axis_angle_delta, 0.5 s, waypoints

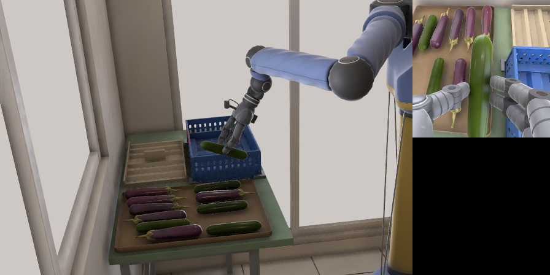R 397 -775 1028, 27 -46 -84, -91 -41 -7, 29, tips 0 -29 176, 15 22 178, -15 24 178. Base. Camera 2005 -267 1765, -87 -31 -38, -31 95 -7

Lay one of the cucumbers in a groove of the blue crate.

position: -10.3 -4.0 0.2; rotation: 0.99 0.03 0.13 15.5; gripper: 1.5; thumb: 0.0 0.6 -0.2; index: 0.0 -0.5 -0.2; middle: 0.0 -0.6 -0.2
base: 0.0 0.0 0.0
